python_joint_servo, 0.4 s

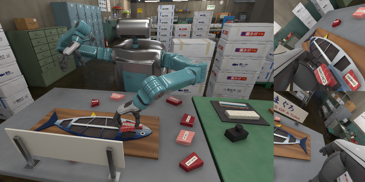R joints 128 55 -67 126 86 -115 85, 460 -253 239, 0 0 -100, 94 -35 0, 96, tips 15 -12 123, 21 106 124, 4 106 125. L joints 114 36 -95 70 124 -66 -51, 632 159 76, 0 0 -100, -20 98 0, 56, tips 15 -8 124, 21 -79 126, 4 -79 126. Torso joints 153. Base. Camera 1042 372 492, -81 -33 -48, -37 93 -2
right.servo_j([2.232, 0.968, -1.175, 2.206, 1.500, -2.006, 1.476])
right.gripper.move(0.096)
right.move_thumb(0.015, -0.012, 0.123)
right.move_index(0.021, 0.106, 0.124)
right.move_middle(0.004, 0.106, 0.125)
left.servo_j([1.990, 0.627, -1.664, 1.215, 2.167, -1.157, -0.887])
left.gripper.move(0.056)
left.move_thumb(0.015, -0.008, 0.124)
left.move_index(0.021, -0.079, 0.126)
left.move_middle(0.004, -0.079, 0.126)
torso.move(0.153)
base.move(0.000, 0.000, 0.000)

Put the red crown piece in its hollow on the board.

left.servo_j([1.944, 0.630, -1.665, 1.217, 2.143, -1.114, -0.889])
left.gripper.move(0.041)
left.move_thumb(0.015, -0.013, 0.124)
left.move_index(0.021, -0.076, 0.126)
left.move_middle(0.004, -0.077, 0.125)
